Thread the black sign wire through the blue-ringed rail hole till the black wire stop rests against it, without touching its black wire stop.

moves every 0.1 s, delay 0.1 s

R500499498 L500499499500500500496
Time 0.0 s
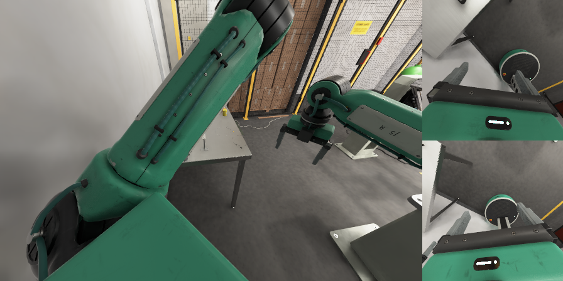C538 R575587338500600500577499437110e625549262 L462613365500600500578500437110e517497323

L504499502500501500500
L510500507501502500487
L522500516501505499500
L535500527501508498488
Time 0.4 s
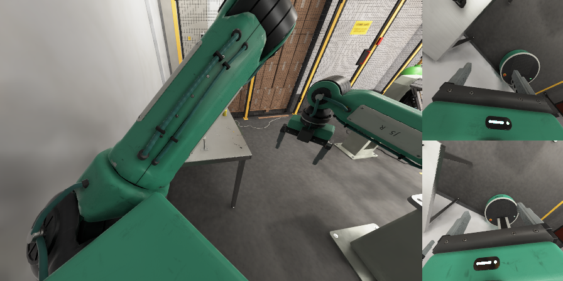C538 R575587338500600499577499437110e625549262 L465614368500600500576500435096e518497323

L544501534502510498500e513511497
L548501537502511498489e511512499
L549501537502511497500e510514502
L548501537502511497488e510516504
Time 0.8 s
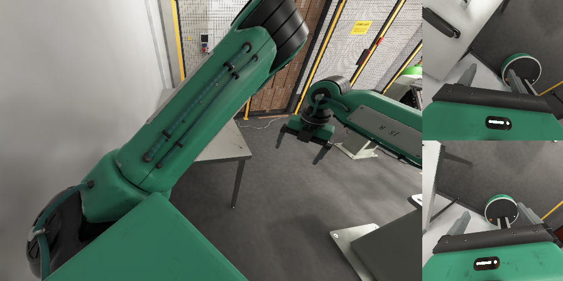C538 R575587338500600499577499437110e625549262 L486615385504600502564499423073e524503321

L548501538503511497500e508517507
L549501538503511497488e506518510
L549501538502511497500e504519512
L549500538502511498489e503521515
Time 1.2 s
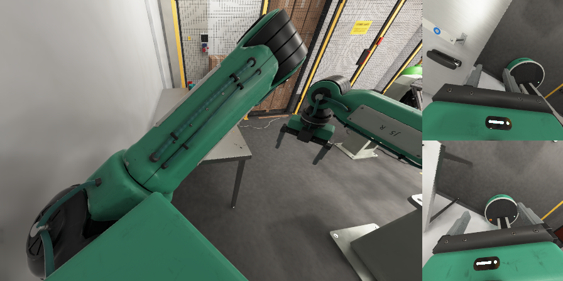C538 R575587338500600500577499437110e625549262 L504615399507600504553499415049e527508323

L548500538503511498500
L549501538503511497488
L548502538502511497500
L548501539502511497491
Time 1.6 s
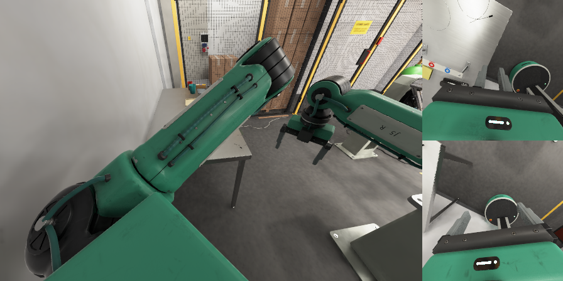C538 R575587338500600500577499437110e625549262 L527616418511599504536500407026e527520332

L546500537503511497500e497539524
L544500535503510497500e497546524
L539501531502508498500e491546525
L533501526502506498500
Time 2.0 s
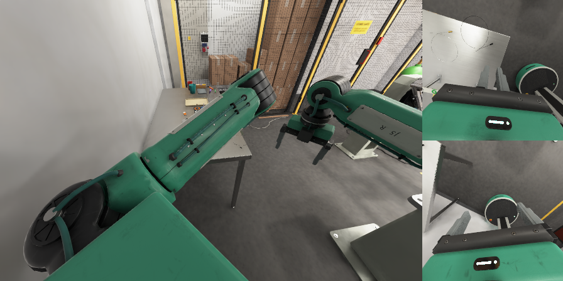C538 R575587338500600500577499437110e625549261 L544617432514599505524501403017e527533338

L526500521502504498500
L522499518501502498497
L517499514501501499497
L510500509
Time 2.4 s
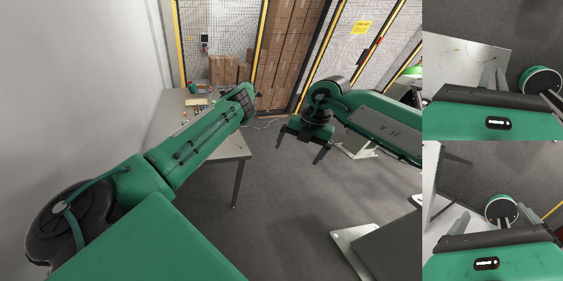C538 R575587338500600500577499437110e625549261 L556618441516599505519502402014e520546348

L504499503
hold
L500497497
hold
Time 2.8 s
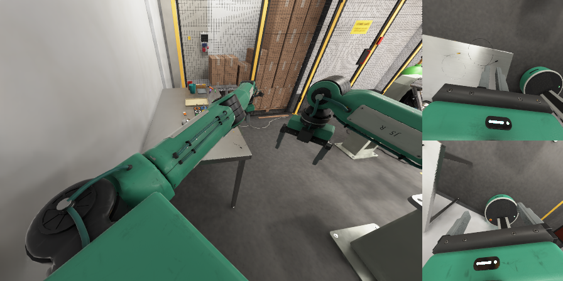C538 R575587338500600499577499437110e625549261 L558618443516599506518503402014e514553353

L498499497500501500500
hold
hold
hold
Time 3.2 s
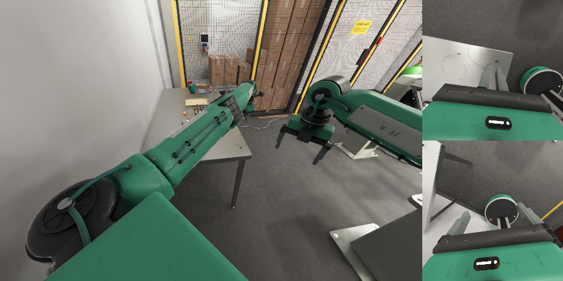C538 R575587338500600499577499437110e625549261 L558618444516599505518502402014e512554354

hold
hold
R500503499 L499502496
R500508499e499511501 L499507496e497514502
R500514499e499516501 L498514496e497519501
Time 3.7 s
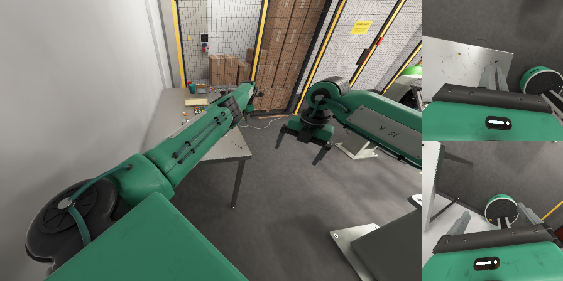C538 R575588338500600499577499437110e625549262 L558619444516599505518502402014e512554355

R500519498e499520501 L498519496e497524502
R500521498e500521500 L499520497e494526503
R500518498e500518500 L498517496e495524503
R500516499e499519501 L498515496e495523503
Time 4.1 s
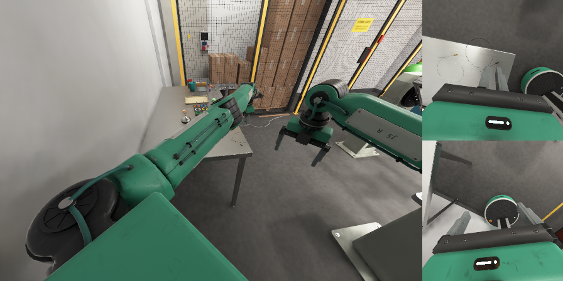C538 R575589338500600499577499437110e625549261 L558620444516599505518503402014e513555354

R500517499e499520501 L498516496e495524503
R500516498e499519501 L499515496e495523503
R500517498e499520501 L499517496e496524503
R500518498e499520501 L499517496e496524503
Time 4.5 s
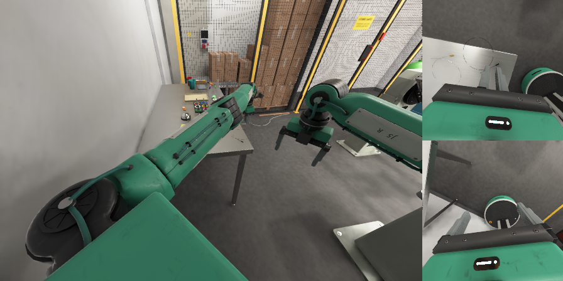C538 R575588338500600499577499437110e625549261 L558620444516598505518502402014e513554354

R500518499e499520501 L498517496e495524503
R500519499e499521501 L498518497e495526503
R499517499e498520501 L498517497e495526503
R499519499e499522501 L499519496e496526503
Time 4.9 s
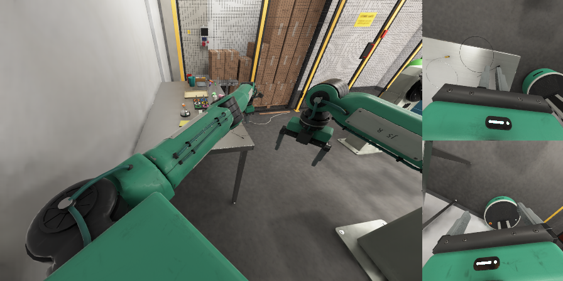C538 R575588338500600499577499437110e625550262 L558620444516599505518502402014e513555354

R500518498e500520500 L499516496e495524503
R500518498e500520500 L499518496e495525502
R500517498e499520501 L499516497e495524502
R500517499e499520501 L498517496e496524503
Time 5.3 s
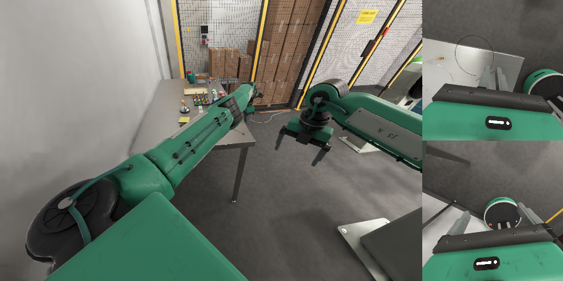C538 R575589338500600499577499437110e625550262 L558620444516599505518503402014e513555355

R500519499e499520500 L498518497e496525502
R500521499e499523501 L499520497e495528502
R500518499e499522501 L499518496e496525503
R500517498e499521501 L498517496e496524503
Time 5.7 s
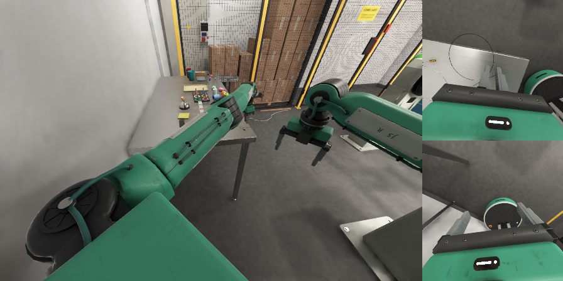C538 R575589338500600499577499437110e625549262 L558620444516599505518503402014e513554355

R500515498e498519501 L499513497e496524502
R500510498e499513500 L499509497e496519501
Re499506501 L499503497
R499500499
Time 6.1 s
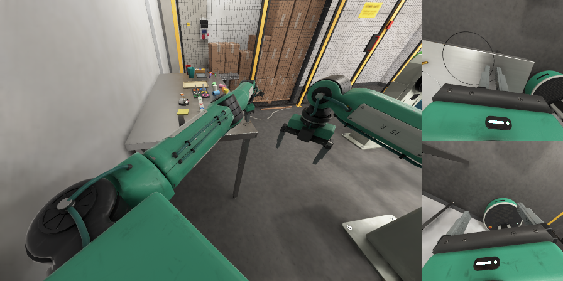C538 R575586338500600499577499437110e625548261 L558617444516599505518503402014e513553354

R499500499
hold
L499500496
hold
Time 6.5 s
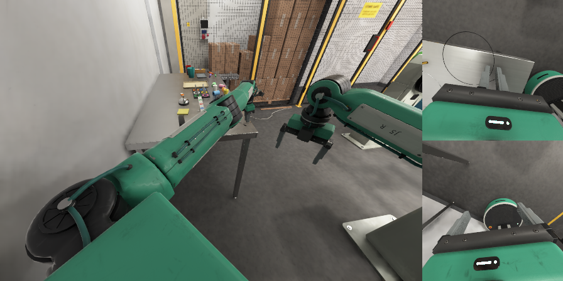C538 R575586338500600499577499437110e625548262 L558617444516599505518502402014e512554355

L498501497
L498503497501500499500
L497504498
L499503498
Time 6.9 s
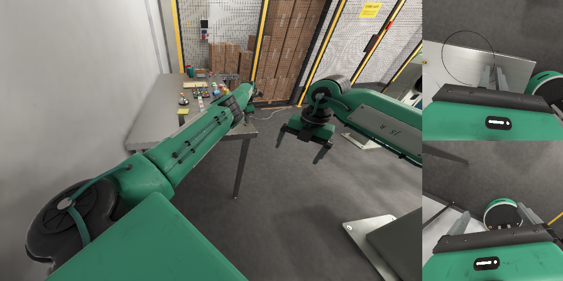C538 R575586338500600499577499437110e625548262 L558619444517598506518503402014e513554354

L497504498500499500500
L497505497
L499503497500500499500
L499504497
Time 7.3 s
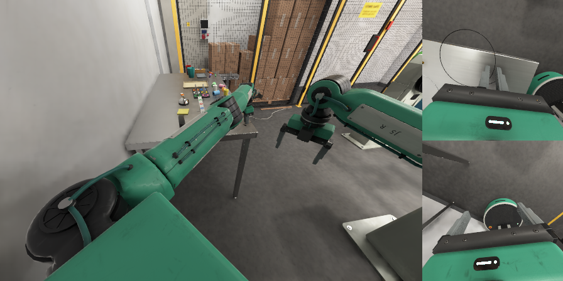C538 R575586338500600499577499437110e625548262 L558621444517598506518503402014e513555355

L499504497
L499499497
hold
hold
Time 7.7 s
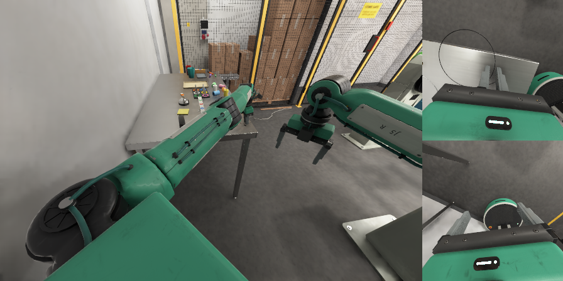C538 R575586338500600499577499437110e625548262 L558621444518598506518502402014e512556355

hold
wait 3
L499499497501500500486
hold
hold
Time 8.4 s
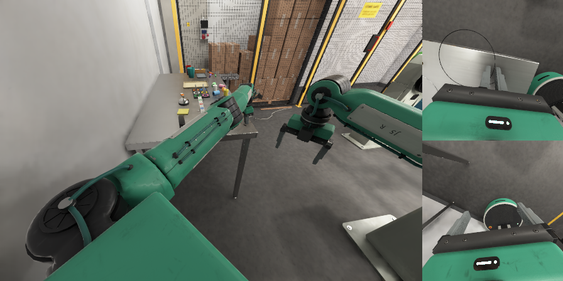C538 R575586338500600499577499437110e625548262 L558621444518598506518503402000e513555354

L498499498500500500500
hold
hold
hold
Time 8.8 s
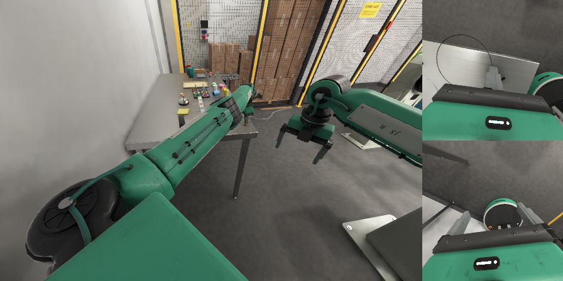C538 R575586338500600499577499437110e625548262 L558621444518598506518503402000e512555355

L498495496
L497490496
L497483496
L496479496
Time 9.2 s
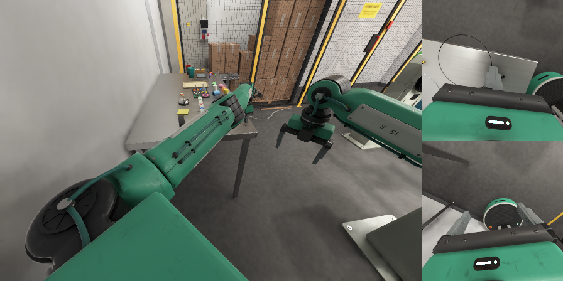C538 R575586338500600499577499437110e625548262 L557619444518598506518503402000e514553354

L495474495
L494471495
L494469495
L494471496
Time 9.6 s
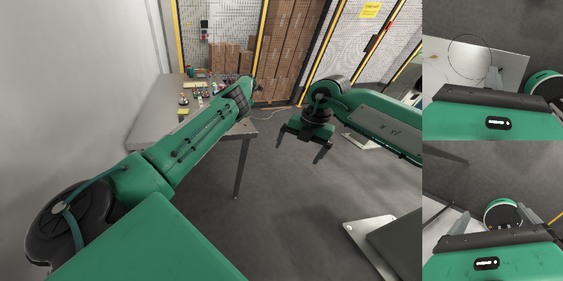C538 R575586338500600499577499437110e625548262 L555608443518598506518503402000e516545351

L495476496
L496482497
L498489497
L498495498
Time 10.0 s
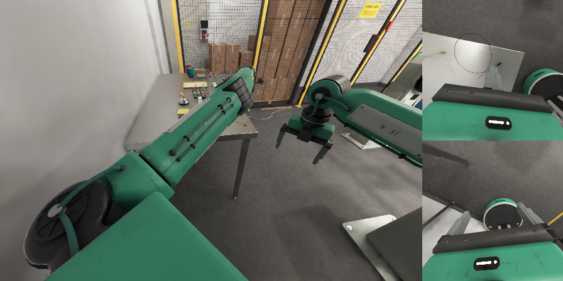C538 R575586338500600499577499437110e625548262 L554599443518598506518503402000e517539350

hold
hold
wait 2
L499498496
hold
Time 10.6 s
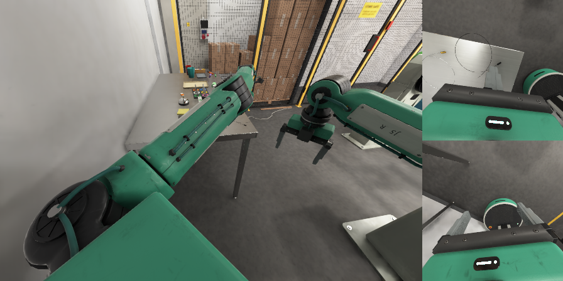C538 R575586338500600499577499437110e625548262 L554599443518598506518503402000e516538350

hold
hold
L499502498500501501500
L498506498501503502510
L498512500501505504508
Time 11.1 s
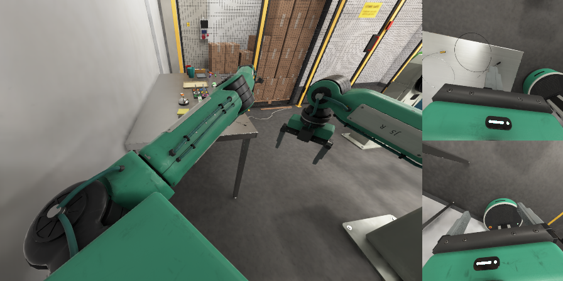C538 R575586338500600499577499437110e625548262 L553600442517598506517503402000e517539349

L498517501501507506500
L497521501501509507505
L497522501502509507507
L497521501502507506500
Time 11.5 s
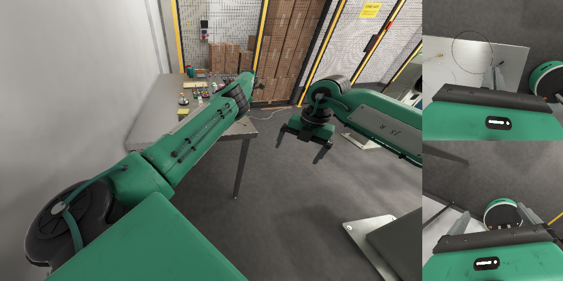C538 R575586338500600499577499437110e625548262 L553608443509599506505505400013e514548353

L498519500501506504500
L499516498501504502500
L498512497
L499507496
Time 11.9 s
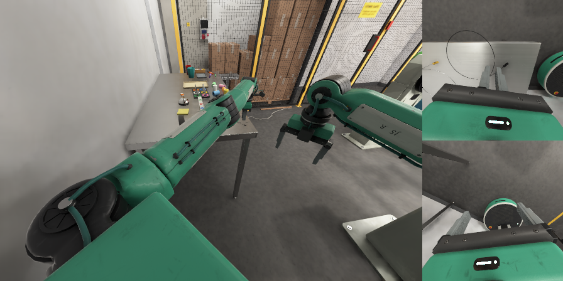C538 R575586338500600499577499437110e625548261 L552615445504600507498507400013e511555356

L499504497
hold
hold
hold
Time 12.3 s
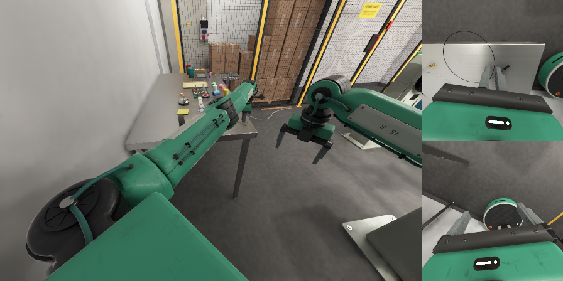C538 R575586338500600499577499437110e625548262 L553618445504600507498507400013e510557356

hold
hold
L498499496500500501500
L499500495
L498503495500500500500
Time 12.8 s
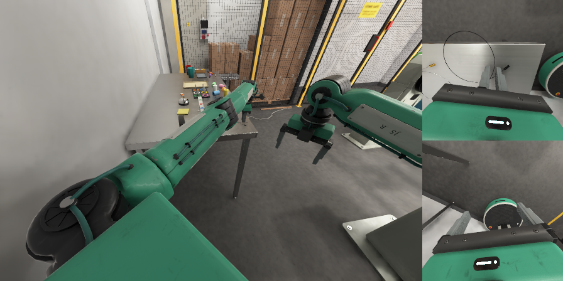C538 R575586338500600499577499437110e625548262 L553618445504600507498507400013e508558357

L499503496e497506502
L499502495e493509504
L497503495e492510504
L498504495e495508502
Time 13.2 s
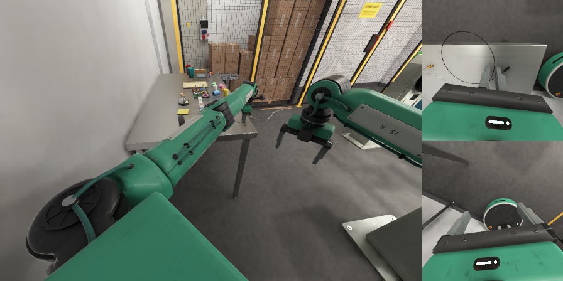C538 R575586338500600499577499437110e625548262 L553620445503600507498507400013e505561359

L498503496e501503499
L498502496e506499496
L498502495e503502498
L498504495e496508502
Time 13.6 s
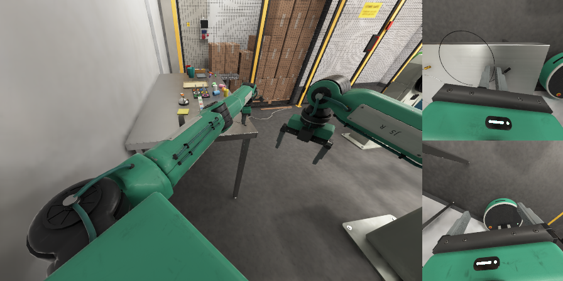C538 R575586338500600499577499437110e625548262 L553621445504600507498507400013e506561359

L498499496e501501500
hold
hold
L499499495
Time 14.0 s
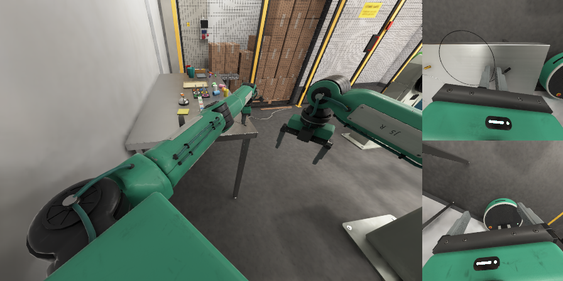C538 R575587338500600499577499437110e625549262 L553622445504600507498507400013e507561358

hold
hold
L499500495
L498502495500500500487
hold
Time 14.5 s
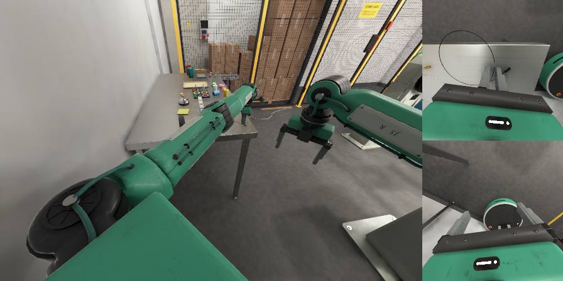C538 R575587338500600499577499437110e625548262 L553622445503600507498507400013e506561359

hold
hold
hold
hold
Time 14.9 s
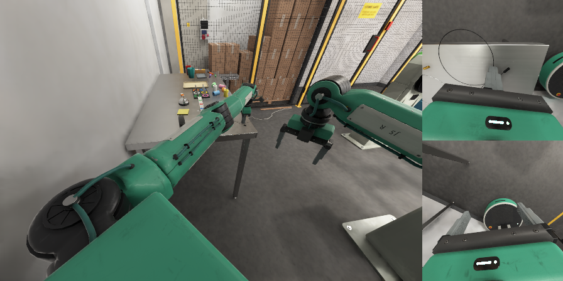C538 R575587338500600500577499437110e625549262 L553622445503600507498507400000e506562359

L498501497
L498497497e504498498
L498492496e508493496
L499484495e510488494
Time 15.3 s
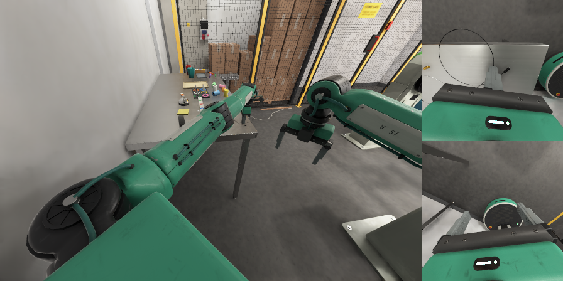C538 R575587338500600499577499437110e625549262 L553622445503600507498507400000e507561358

L498478495e510486494
L498472494
L497470494
L497469494
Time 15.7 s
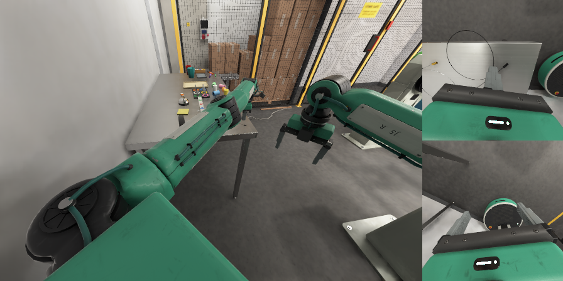C538 R575587338500600499577499437110e625548262 L552614444504600507498507400000e512554355

L497470495
L498474495
L498480495
L498488496
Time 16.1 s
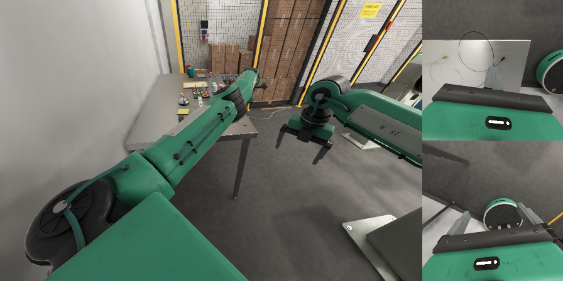C538 R575587338500600499577499437110e625549262 L552602443504600507498507400000e515546353

hold
hold
hold
hold
hold
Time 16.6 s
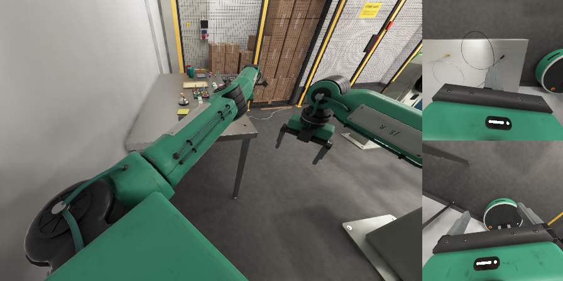C538 R575587338500600499577499437110e625549262 L552599443503600507498507400000e515544352

L498499496
hold
hold
hold
L498494495
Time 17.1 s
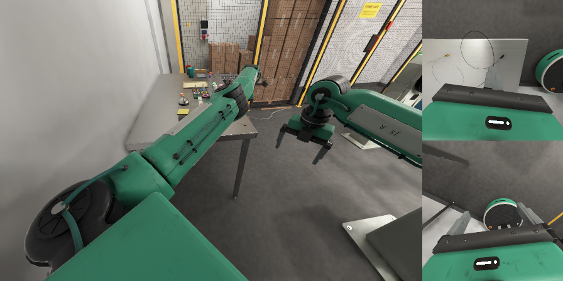C538 R575587338500600499577499437110e625549262 L552599443503600507498507400000e515544352

L496487493
L493477489500502500500
L490469487500503500500
L489462485500507501500
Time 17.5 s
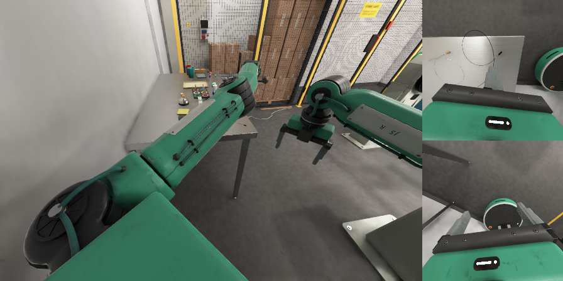C538 R575587338500600499577499437110e625549262 L549591440504600507496507400000e520536346

L487458484500512502500
L486455483500518502500
L486452483500522502500e497470489
L485451483499526503500
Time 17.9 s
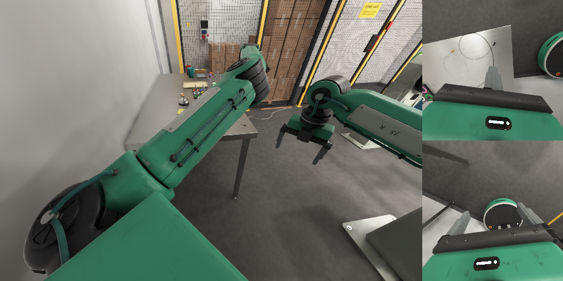C538 R575587338500600499577499437110e625549262 L544575434503600506476507403000e523526340

L484451484499530503500
L484452487499534503500
L484454488498537503500
L484460490498539503500
